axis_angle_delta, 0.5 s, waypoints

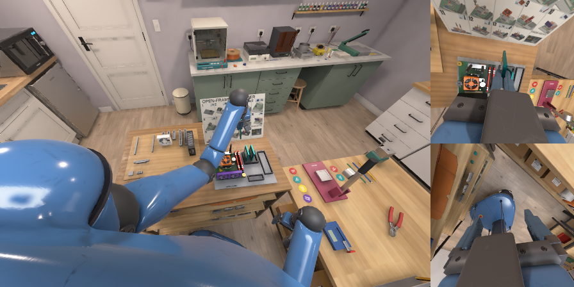R 300 -240 896, 0 0 -100, -26 -97 0, 94. L 650 89 1100, 30 -6 -95, 43 -88 19, 6. Base. Head 20 52. Camera 101 26 1644, 58 21 -79, 34 -94 0

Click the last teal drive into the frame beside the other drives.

right position: 0.0 0.0 0.0
left position: -0.1 -10.7 -1.3; rotation: -0.01 0.99 -0.11 8.2; gripper: 0.0
base: 0.0 0.0 0.0
head: -0.1 0.0
